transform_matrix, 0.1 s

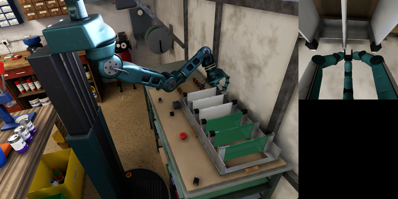R 651 245 172, 56 14 -82, 16 95 28, 15, tips 0 -18 152, 16 9 152, -9 5 149. Base. Camera 307 -666 766, -10 82 -57, 99 3 -14
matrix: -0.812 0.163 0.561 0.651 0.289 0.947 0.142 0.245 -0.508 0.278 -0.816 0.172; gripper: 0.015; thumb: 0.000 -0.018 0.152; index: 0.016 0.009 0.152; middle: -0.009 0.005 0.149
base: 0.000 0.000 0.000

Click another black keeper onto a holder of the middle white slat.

matrix: -0.785 0.197 0.587 0.659 0.334 0.933 0.133 0.237 -0.521 0.300 -0.799 0.167; gripper: 0.000; thumb: 0.000 -0.011 0.149; index: 0.007 0.003 0.147; middle: -0.005 0.003 0.146
